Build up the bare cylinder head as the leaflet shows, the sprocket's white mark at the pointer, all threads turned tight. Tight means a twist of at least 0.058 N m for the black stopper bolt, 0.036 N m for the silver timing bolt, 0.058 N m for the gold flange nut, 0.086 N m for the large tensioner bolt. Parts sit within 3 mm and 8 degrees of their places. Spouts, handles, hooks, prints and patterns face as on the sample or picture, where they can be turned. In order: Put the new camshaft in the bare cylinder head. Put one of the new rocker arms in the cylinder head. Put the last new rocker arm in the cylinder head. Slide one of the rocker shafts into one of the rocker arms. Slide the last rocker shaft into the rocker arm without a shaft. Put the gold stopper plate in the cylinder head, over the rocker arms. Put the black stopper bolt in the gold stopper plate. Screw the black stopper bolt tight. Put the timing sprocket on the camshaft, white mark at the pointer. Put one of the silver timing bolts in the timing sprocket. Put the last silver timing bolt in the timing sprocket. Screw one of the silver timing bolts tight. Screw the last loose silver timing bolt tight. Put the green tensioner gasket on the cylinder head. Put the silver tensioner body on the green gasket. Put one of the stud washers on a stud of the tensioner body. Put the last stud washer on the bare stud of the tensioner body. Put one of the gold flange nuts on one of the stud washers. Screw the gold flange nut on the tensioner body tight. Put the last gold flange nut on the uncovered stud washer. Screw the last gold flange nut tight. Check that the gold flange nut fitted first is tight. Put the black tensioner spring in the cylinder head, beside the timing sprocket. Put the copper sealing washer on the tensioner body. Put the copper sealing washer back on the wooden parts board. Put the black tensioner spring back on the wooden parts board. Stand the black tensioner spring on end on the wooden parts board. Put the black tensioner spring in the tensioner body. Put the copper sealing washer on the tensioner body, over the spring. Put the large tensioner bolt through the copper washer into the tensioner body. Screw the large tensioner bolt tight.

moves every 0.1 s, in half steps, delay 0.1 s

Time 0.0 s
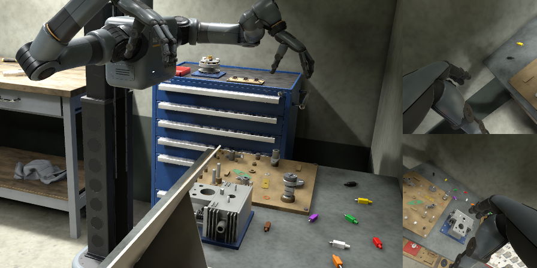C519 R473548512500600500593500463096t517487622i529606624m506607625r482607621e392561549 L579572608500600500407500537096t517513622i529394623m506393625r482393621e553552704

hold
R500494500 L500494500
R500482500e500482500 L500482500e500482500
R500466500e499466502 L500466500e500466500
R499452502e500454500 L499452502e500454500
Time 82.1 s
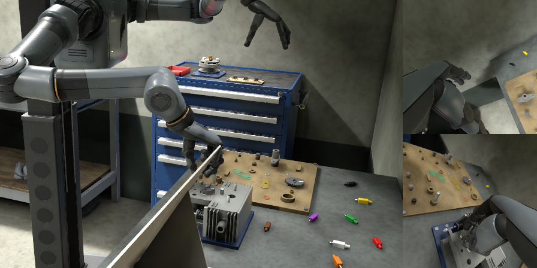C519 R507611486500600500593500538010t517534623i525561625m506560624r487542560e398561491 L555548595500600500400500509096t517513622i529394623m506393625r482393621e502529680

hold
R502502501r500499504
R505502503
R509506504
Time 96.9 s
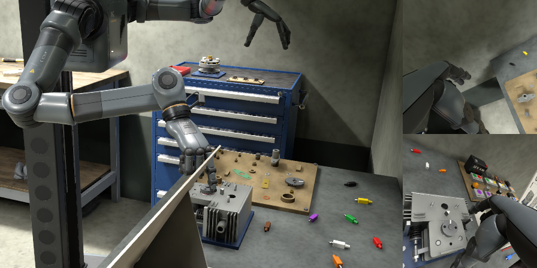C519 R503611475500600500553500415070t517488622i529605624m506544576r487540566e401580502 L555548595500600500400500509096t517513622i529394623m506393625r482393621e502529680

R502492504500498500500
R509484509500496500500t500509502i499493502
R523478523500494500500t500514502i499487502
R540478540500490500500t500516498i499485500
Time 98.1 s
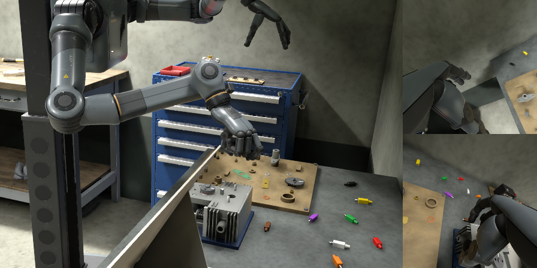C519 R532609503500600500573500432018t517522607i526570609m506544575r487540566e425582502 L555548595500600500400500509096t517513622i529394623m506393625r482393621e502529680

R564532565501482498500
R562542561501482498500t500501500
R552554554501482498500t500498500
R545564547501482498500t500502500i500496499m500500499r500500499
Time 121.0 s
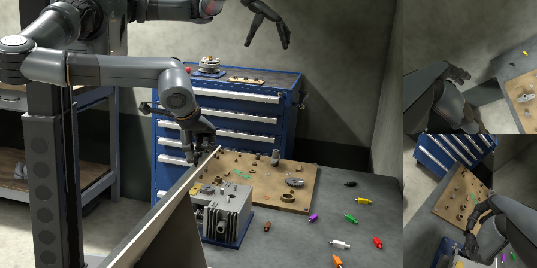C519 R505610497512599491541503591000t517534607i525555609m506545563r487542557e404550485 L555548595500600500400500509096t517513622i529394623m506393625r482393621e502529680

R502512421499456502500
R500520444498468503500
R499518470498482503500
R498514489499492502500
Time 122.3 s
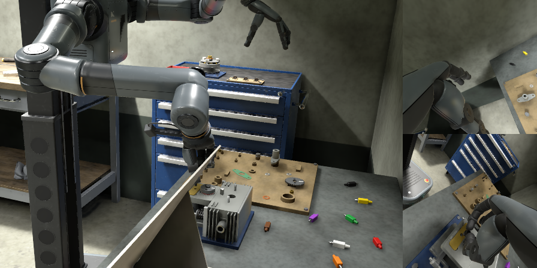C519 R505615481514599493511506599000t517534607i525555609m506545563r487542557e417553485 L555548595500600500400500509096t517513622i529394623m506393625r482393621e502529680

R500508500
hold
hold
R499502502
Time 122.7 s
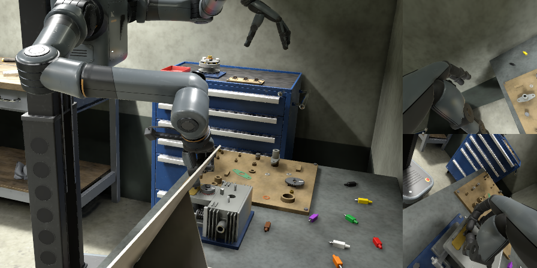C519 R505617481514599492511506599000t517534607i525555609m506545563r487542557e417554485 L555548595500600500400500509096t517513622i529394623m506393625r482393621e502529680

hold
R499504502
R500504500
hold
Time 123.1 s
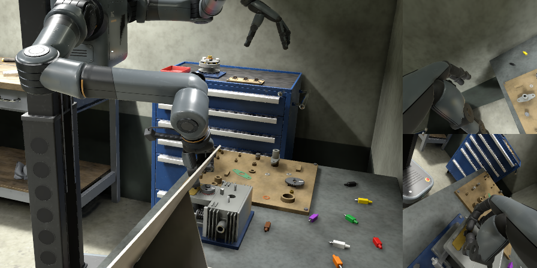C519 R505618481514599492511506599000t517535607i525555609m506545563r487542557e417554485 L555548595500600500400500509096t517513622i529394623m506393625r482393621e502529680

hold
R501502498498538499500t501507497i499493496r500501500
R502502497500576500500t501508497
R502500497501592498500e432476499
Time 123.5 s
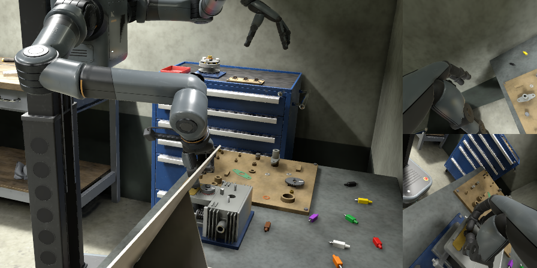C519 R505618481513599490521507597000t517535607i525555609m506545563r486542557e414554485 L555548596500600500400500509096t517513622i529394623m506393625r482393621e502529680

R502502497500594500500
R502502497500592500500
R501502498501586498500t501506498i499494497
R501500498501554498500t501502499i500498499
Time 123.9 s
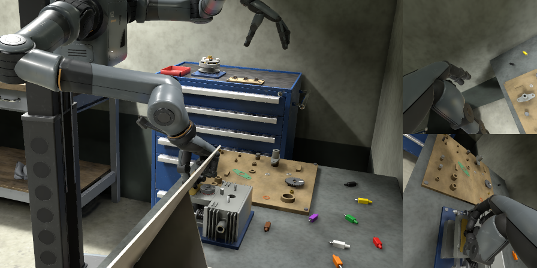C519 R505618480503599484578507562000t517535608i525555609m506545563r486543557e402548485 L555548596500600500400500509096t517513622i529394623m506393625r482393621e502529680

Rt500499500i500501500
R502500501i500502500
R500500500503492500500t500498500i500503500
R498502499514472500500t500497500i500503500
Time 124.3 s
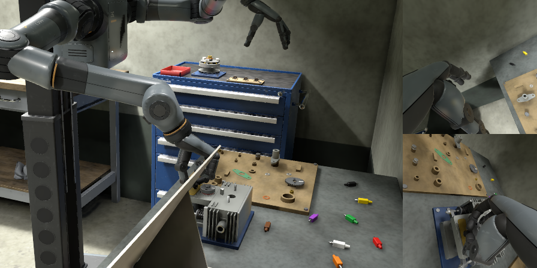C519 R505618480500599484590507542000t517534608i525556609m506545563r486543557e399547485 L555548595500600500400500509096t517513622i529394623m506393625r482393621e502529680

R498502496528452502500i500504500m500500502r500499501
R500500497533436501500t500499500m500500506r500499505
R502500501523422502500r500497507
R502498504509422501500m500500506r500498507
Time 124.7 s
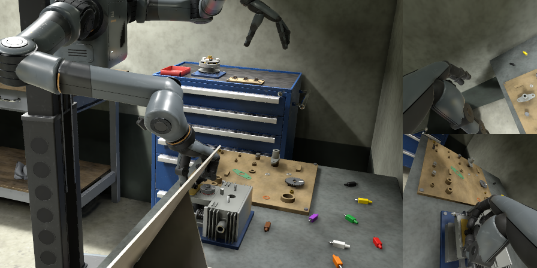C519 R505619480502600501573498569004t517531608i525560609m506545565r487542558e406552485 L555548596500600500400500509096t517513622i529394623m506393625r482393621e502529680

R502496504502450501500m500500505
R500498503499482502500m500499505r500500503
hold
R497498500500500500500
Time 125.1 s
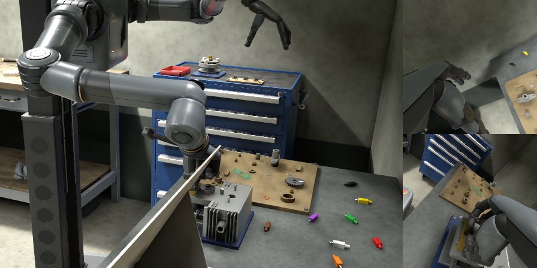C519 R505618481500600505543495590004t517532608i525560609m506544573r487540566e417556486 L556549596500600500400500509096t517513622i529394623m506393625r482393621e502529680

R498500499500490500500t501504500i500497500m500500501
R497504500500454500500t501505500i500495500
R498504503500426500500t500505500
R500500503502446501500t500504500i500495500
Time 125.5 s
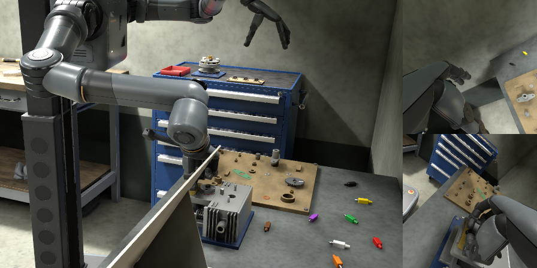C519 R504619481500600505529495596000t517534608i525558609m506544575r487540567e421557486 L555548595500600500400500509096t517513622i529394623m506393625r482393621e502529680

R502500501500490503500t500500499i500499499
R500502500500542500500t501503497i500496497m500500498r500500498
R498502499498578499500t501506496i499494496m500500497r500500497
R497502498500594500500m500500497r500500497
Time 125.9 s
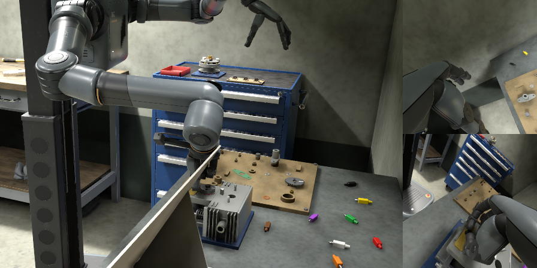C519 R505619481499600505520495598000t517535608i525556609m506544574r487540566e424557487 L556549596500600500400500509096t517513622i529394623m506393625r482393621e502529680

R497502498500598500500t502508497i500493497m500500497r500500497e400472496
R497502498500598500500m500500497r500500497
R497500498501588498500t501505498i499495497m500500498r500500498
R498500499501554498500t500501499i500498499m500500501r500500501
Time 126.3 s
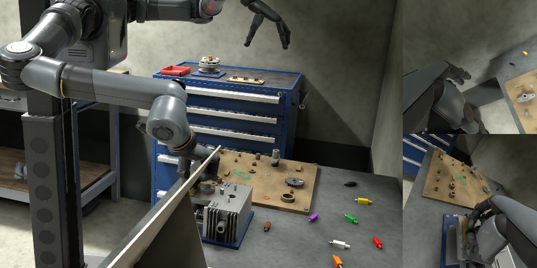C519 R505619480502600504578496563000t517536607i525556609m506544570r487540562e405552486 L555548596500600500400500509096t517513622i529394623m506393625r482393621e502529680

R500498500t500499500i500500499m500500502r500500502
Rt500498500i500501500
R500498500500490500500t500497500i500502500
R500498500500458500500i500503500
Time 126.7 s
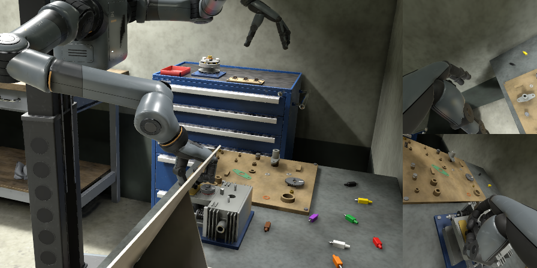C519 R504619480503600504590495542000t516535607i525557609m506544571r487540563e399549486 L555548595500600500400500509096t517513622i529394623m506393625r482393621e502529680

R500500503500424500500t500499500
R502500504500410500500i500502500m500500502r500500502
R503500502500406500500t501504500i500497500m500500504r500500504
R500500503500402500500t501506500i500495500m500500503r500500503
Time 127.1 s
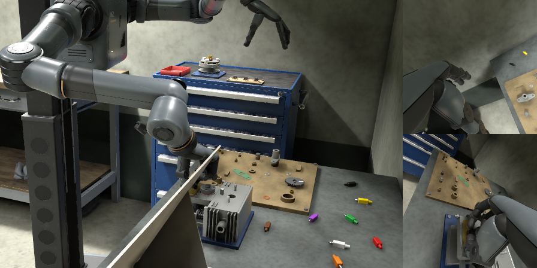C519 R504619480501600505562495578002t516533607i525560609m506544572r487540564e410554486 L555548595500600500400500509096t517513622i529394623m506393625r482393621e502529680

R499500504500408500500
R500500503499444502500t501500500i500500499
R499502502499490502500t501502498i500498498m500500499r500500499
R497502500499542502500t501505497i500495497m500500497r500500497e460488491
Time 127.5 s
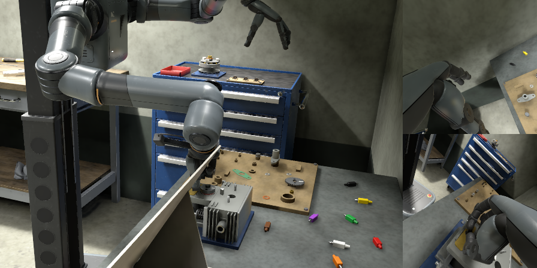C519 R505619481499600505507495600000t517536608i525557609m506544575r487540567e427557487 L555548595500600500400500509096t517513622i529394623m506393625r482393621e502529680

R498502499500578500500t500503499i500498499
R497500498500594500500t501504499i500497499m500500497r500500497
R498500499500598500500t501504498m500500497r500500497
R500502497500600500500t501505498i499495498m500500497r500500497
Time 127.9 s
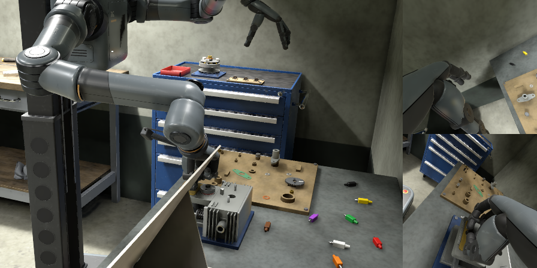C519 R504619481500600505550496586000t517535607i525557609m506544572r487540563e414554485 L555548595500600500400500509096t517513622i529394623m506393625r482393621e502529680

R500502497501588498500t501504498i500496498r500500499
R500500500502552497500t500501500i500499500m500500501r500500501
R500498500t500499500i500501500m500500502r500500502
Rt500498500i500502500
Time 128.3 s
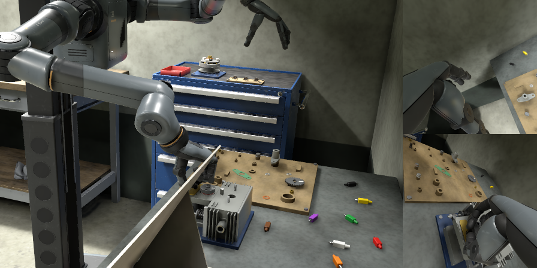C519 R504619480503600504590495544000t516536607i525557609m506544569r487540561e400548486 L555548596500600500400500509096t517513622i529394623m506393625r482393621e502529680

R503498500499492502500t500497500i500503500
R502498501499458502500
R500498503498424499500i500502500m500500502r500500502
R502498501501410498500t501500500m500500503r500500503
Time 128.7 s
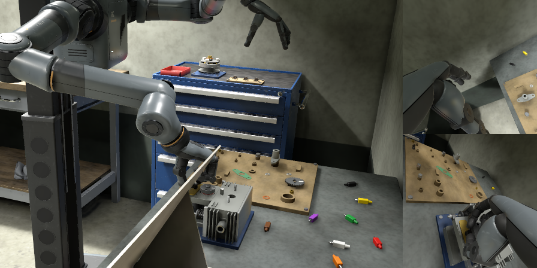C519 R504619480502600504584496554002t516533607i525559609m506544571r487540563e402549485 L555548595500600500400500509096t517513622i529394623m506393625r482393621e502529680

R502500501500406500500t501504501i500496500m500500504r500500503
R500502503499402502500t501505501r500500502
R499502504499408502500i499495500
R499500502499444502500t500499500i500499500
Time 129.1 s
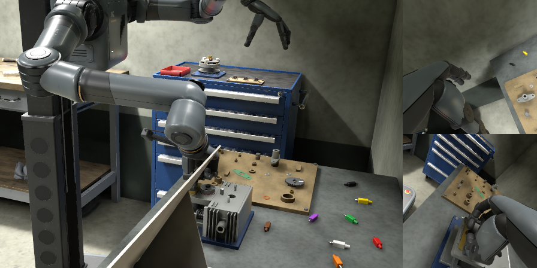C519 R504619481500600505531495595000t517535608i525557609m506544575r487540566e420556486 L555548595500600500400500509096t517513622i529394623m506393625r482393621e502529680

R499502502499490502500t500502498i500497498m500500499r500500499
R498502499499540502500t501506496i500495496m500500497r500500497e461488492
R498502499500578500500t501505497i500496497
R500500497501594498500t501506497i500495497m500500497r500500497
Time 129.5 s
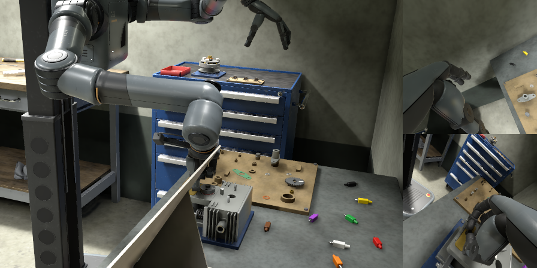C519 R505619481499600505519496598000t517535607i525556609m506544574r487540565e424556486 L555548596500600500400500509096t517513622i529394623m506393625r482393621e502529680

R500500497501598498500t501506498m500500497r500500497
R500500497500600500500t502507497i500493496m500500497r500500497
R500500497500590500500t501505498i500495497r500500499e428446498
R500498500501552498500t500501499i500498499m500500501r500500501
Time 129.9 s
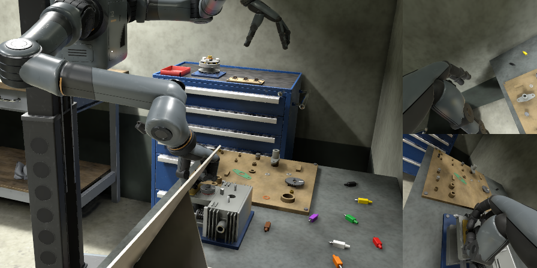C519 R504619480502600504579496562000t517535607i525557609m506544570r487540561e405550485 L555548595500600500400500509096t517513622i529394623m506393625r482393621e502529680

R500498500t500499500i500501500m500500502r500500502
R500498500t500498500i500502500
R500498500500490500500t500497500i500503500
R500498500500456500500t500498500i500503500m500500501
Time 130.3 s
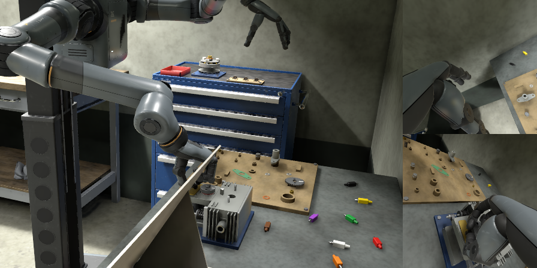C519 R504619480503600504590495542000t517535607i525557609m506544571r487540563e400545485 L555548595500600500400500509096t517513622i529394623m506393625r482393621e502529680

R502498501500424500500m500500502r500500502
R503498502500408500500m500500503r500500503
R502500501500416500500r500500503
R500500503500448500500t500500501
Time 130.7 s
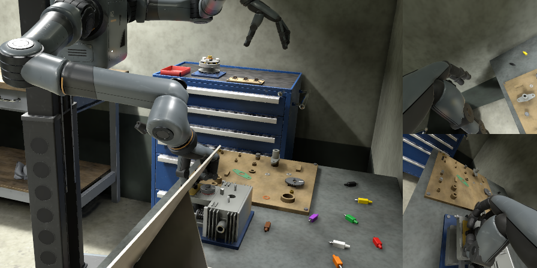C519 R504618480502600505562495578003t517532607i525560609m506544573r487540564e410552485 L555548595500600500400500509096t517513622i529394623m506393625r482393621e502529680

R499498502m500500501r500500501
hold
R497498500
Rt501500500
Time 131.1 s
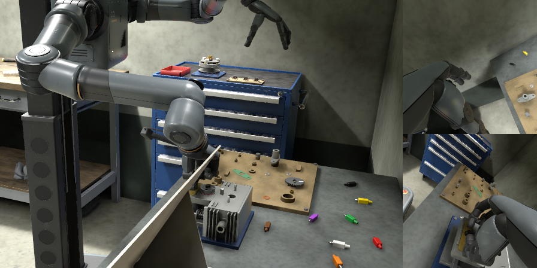C519 R505618481501600505543495590003t517532608i525560609m506544575r487540566e417554485 L555548596500600500400500509096t517513622i529394623m506393625r482393621e502529680

hold
R503502500
hold
hold
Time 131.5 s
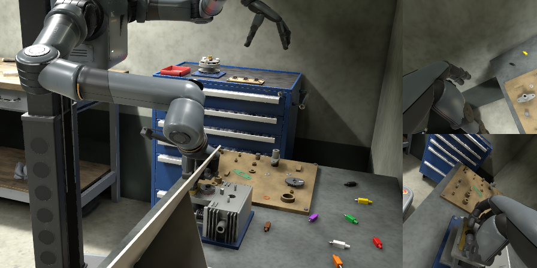C519 R505619481501600505543495590003t517532608i525560609m506544575r487540566e417554485 L555548595500600500400500509096t517513622i529394623m506393625r482393621e502529680

hold
hold
R500502500500492500500
R499504502499456502500t500505500i500495500
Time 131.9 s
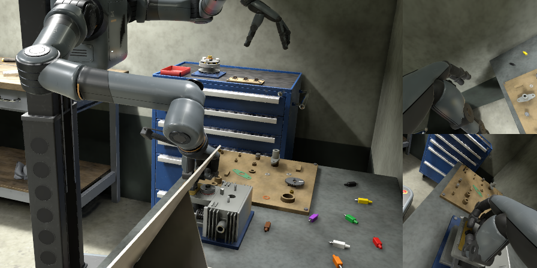C519 R505619481501600505543495590003t517532608i525560609m506544575r487540566e417554485 L555548595500600500400500509096t517513622i529394623m506393625r482393621e502529680

R500504503499426502500
R503500502500442500500i500495500
R502500501502484501500t500499499i500499499
R498500499500536500500t501503498i500497498m500500499r500500499
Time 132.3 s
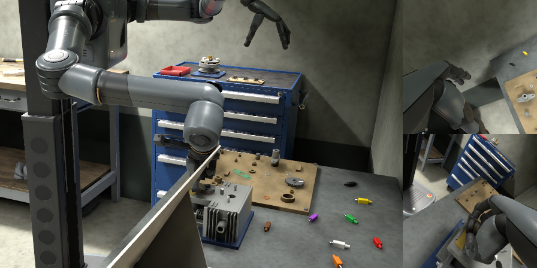C519 R505619481499600505507495600000t517535608i525557609m506544575r487540566e428557487 L555548595500600500400500509096t517513622i529394623m506393625r482393621e502528680

R498500499500576500500t501506497i500495497m500500497r500500497e423480487
R497500498500594500500t501508496i499493496
R498500499500598500500m500500497r500500497
R498500499500598500500m500500497r500500497
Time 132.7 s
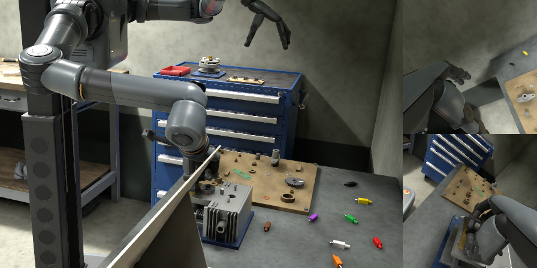C519 R505619481500600505549495587000t517535608i525557609m506544572r487540564e415553485 L555548595500600500400500509096t517513622i529394623m506393625r482393621e502528680

R498500499500592500500t502506497i500494497r500500498
R500498500501556498500t501502499i500498499m500500501r500500501
R499496502t500499500i500501500m500500502r500500502
Rt500498500i500502500
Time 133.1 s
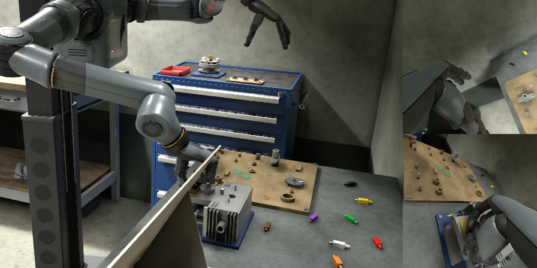C519 R505619480503600504590496544000t517535607i525557609m506544570r487540562e401545485 L555548596500600500400500509096t517513622i529394623m506393625r482393621e502528680

R500498500500494500500t500497500i500503500
R502498501500462500500
R502498501500428500500t500499500i500502500m500500501r500500501
R503500502500410500500m500500502r500500502
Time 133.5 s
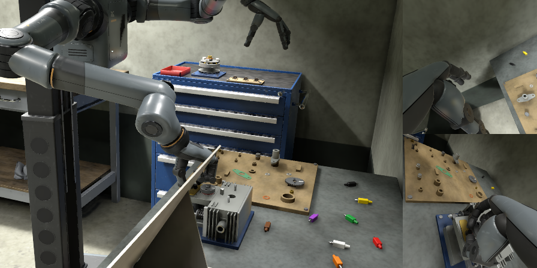C519 R504619480503600504585495553003t516532607i525559609m506544572r487540563e402547485 L555548595500600500400500509096t517513622i529394623m506393625r482393621e502528680

R502500501500406500500t501504500i500497500m500500503r500500503
R500500503500402500500t501506500i500495500
R499500504499406502500
R498500503499438502500t500499500i500499500
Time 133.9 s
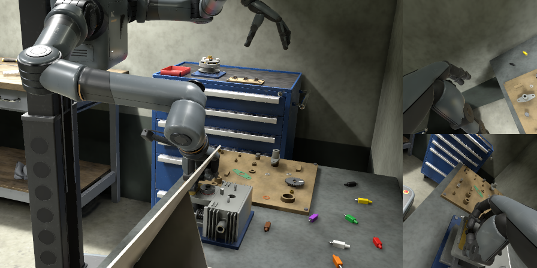C519 R505619481500600506533494594000t517535607i525558609m506544575r487540566e420555486 L555548595500600500400500509096t517513622i529394623m506393625r482393621e502528680

R499502502499484502500t501502498i500497498m500500499r500500499
R498502499499536502500t501505497i500495497m500500497r500500497e464488492
R497502498500576500500i500496498
R497500498500594500500m500500497r500500497
